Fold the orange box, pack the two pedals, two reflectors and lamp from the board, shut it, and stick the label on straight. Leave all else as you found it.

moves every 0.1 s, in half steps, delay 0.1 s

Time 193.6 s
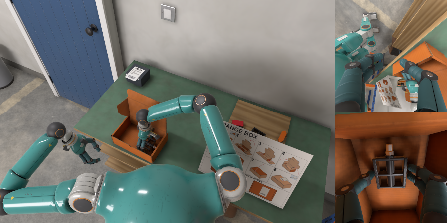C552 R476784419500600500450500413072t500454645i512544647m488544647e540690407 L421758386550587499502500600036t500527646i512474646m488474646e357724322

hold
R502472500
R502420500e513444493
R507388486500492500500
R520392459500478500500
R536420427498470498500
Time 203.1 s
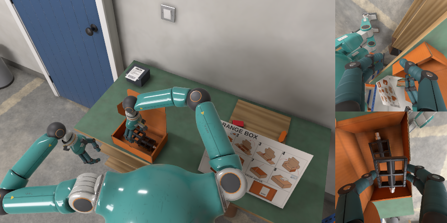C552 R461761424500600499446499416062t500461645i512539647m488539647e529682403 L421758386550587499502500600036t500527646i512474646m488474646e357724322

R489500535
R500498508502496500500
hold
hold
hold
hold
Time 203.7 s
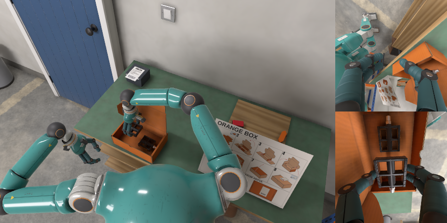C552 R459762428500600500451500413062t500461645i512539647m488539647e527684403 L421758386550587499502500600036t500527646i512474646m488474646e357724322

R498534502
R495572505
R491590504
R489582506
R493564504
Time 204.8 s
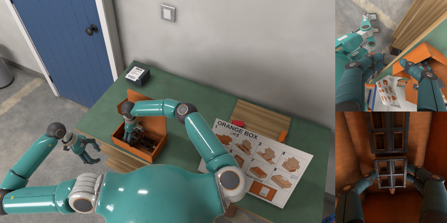C552 R458783429500600500451500413062t500460645i512540647m488540647e522699402 L421758386550587499502500600036t500527646i512474646m488474646e357724322

Rt500500501i500500501m500499500
Rt500499500i500501500m500501500
Rt500498500i500503500m500503500
Rt500497499i500504499m500504500
Ri500503500
Rt500498500m500502500
R500500500
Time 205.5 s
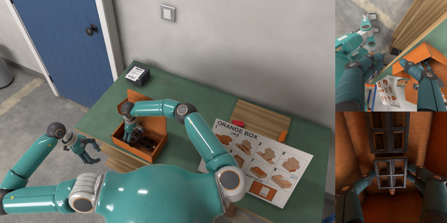C552 R458784429500600500451500413072t500455645i512544647m488544647e522699402 L421758386550587499502500600036t500527646i512474646m488474646e357724322

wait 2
R502470500
R502420498
R513390485500490500500
R536398456500474500500e557410509
R559428431500460500500e575416509
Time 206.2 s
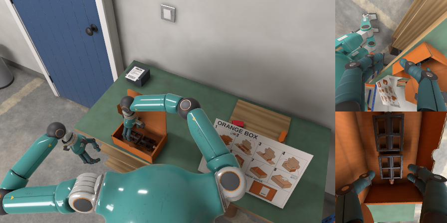C552 R460767427500600500455500411072t500455645i512544647m488544647e529684403 L421758386550587499502500600036t500527646i512474646m488474646e357724322

R574460413498454500500
R582484404498466498500
R584494401
R584502401498506498500
R586510401498526500500
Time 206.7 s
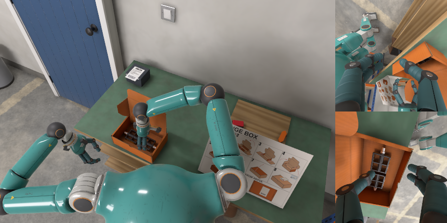C552 R480759403500600501480501402072t500455645i512544647m488544647e550670403 L421758386550587499502500600036t500527646i512474646m488474646e357724322

R593512416498530500500
R603508444498518498500e575476487
R601504496498492498500e587488484
R585498556498462498500
R571494598498442498500
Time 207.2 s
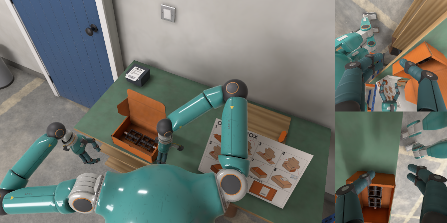C552 R505761390500600501472500404072t500455645i512544647m488544647e572665400 L421758386550587499502500600036t500527646i512474646m488474646e357724322

R564490612500434498500
R562490612500434498500
R562490614500434500500
R565490611500436500500e541520490
R569492608500440500500e531516492
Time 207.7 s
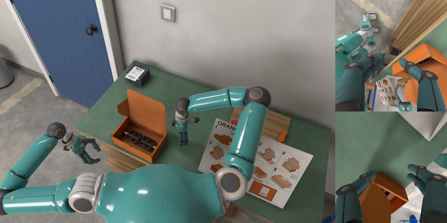C552 R523758420500600500530500405072t500455645i512544647m488544647e589672396 L421758386550587499502500600036t500527646i512474646m488474646e357724322

R579498598500454500500
R593506585500472500500
R605510566502482500500
R615514546502484500500
R622516518502472500500
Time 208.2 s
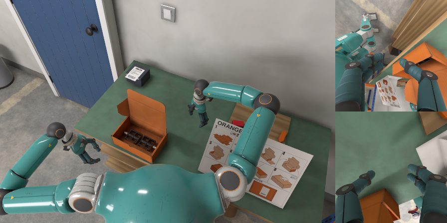C552 R547759443500600500559500419072t500455645i512544647m488544647e600679392 L421758386550587499502500600036t500527646i512474646m488474646e357724322

R624516489500452500500
R621516465500436500500e575502436
R617516454500424500500e570498424
R614514448500420500500
R616516446500418500500
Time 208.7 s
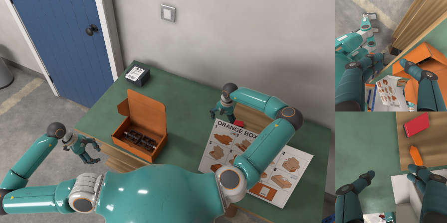C552 R580763437500600500592500460072t500455645i512544647m488544647e618681374 L421758386550587499502500600036t500527646i512474646m488474646e357724322

R591510457500436500500
R545506479500468500500
hold
hold
R498500500
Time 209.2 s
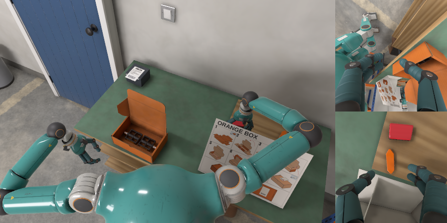C552 R595765430500600501600500495072t500455645i512544647m488544647e624681365 L421758386550587499502500600036t500527646i512474646m488474646e357724322

R500506500t500509500i500492500m500492500
R500520500500498500500t500512500i500488500m500488500
R500530500t500512500i500488500m500488500
R500532500498498500500t500501500i500498500m500498500
R500532502t500508499i500494499m500494499
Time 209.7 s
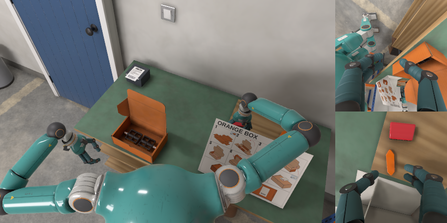C552 R595770430500600500600500496050t500466645i512534647m488533647e624683367 L421758386550587499502500600036t500527646i512474646m488474646e357724322

R502532500500498500500t500503500i500496500m500497500
R502532500t500507499i500494499m500495499
R500532500t500516496i500486497m500487498
R500532500t500503500i500497500m500498500
R500528500t500496501i500501501m500501501e496502509
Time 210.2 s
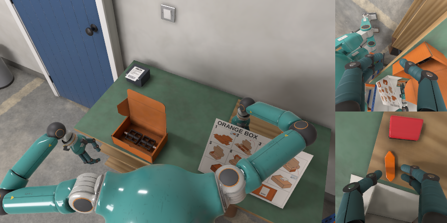C552 R595778430500600500600500497030t500478643i512524645m488525645e623686370 L421758386550587499502500600036t500527646i512474646m488474646e357724322

R500526498
R498524500
R500520500
Ri500501500
hold
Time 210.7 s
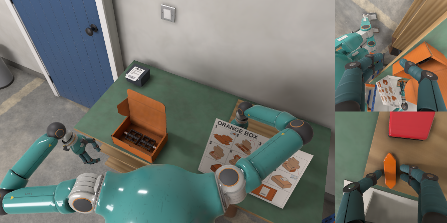C552 R595784430500600500600500497040t500470645i512527646m488528646e622688371 L421758386550587499502500600036t500527646i512474646m488474646e357724322

Ri500502500
hold
Rt500504500i500496500m500495500
hold
Rt500504500
Rt500504500i500496500m500495500
Rt500504500i500496500m500496500
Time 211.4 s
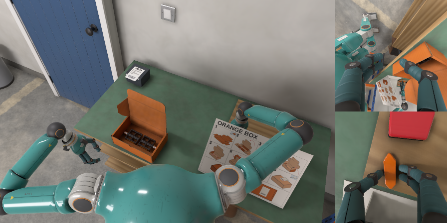C552 R595784430500600500600500497033t500474645i512524646m488524646e622688371 L421758386550587499502500600036t500527646i512474646m488474646e357724322

Rt500504500i500496500m500496500
Rt500504500i500496500m500496500
Rt500504500i500496500m500496500
Rt500504500i500496500m500496500
Rt500505500i500496500m500496500
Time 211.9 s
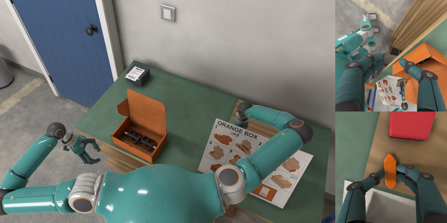C552 R595784430499600500600501497024t500478646i512519646m488519646e622688371 L421758386550587499502500600036t500527646i512474646m488474646e357724322

Rt500499500i500501500m500495500
Rt500506498i500497499m500497499
Rt500512496i500492497m500493497
Rt500518493i500488496m500490496
Rt500516494m500489496
hold
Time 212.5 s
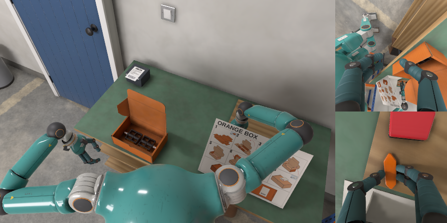C552 R595784430500600500600500497021t500480645i512518646m488517646e622688371 L421758386550587499502500600036t500527646i512474646m488474646e357724322

hold
R500500498
R500488498
R502466500
R486442513500502500500
R462426534500506500500
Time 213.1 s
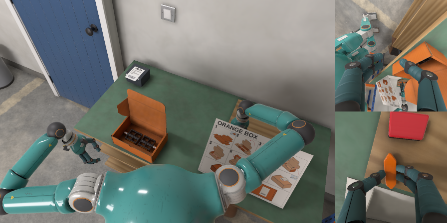C552 R594777430500600500600500497021t500480645i512518646m488517646e623685370 L421758386550587499502500600036t500527646i512474646m488474646e357724322

R433432552500514500500
R408456560500520500500
R394478558500524498500e436494574
R389488555500526498500e426498576
R386490542500528500500e426496566
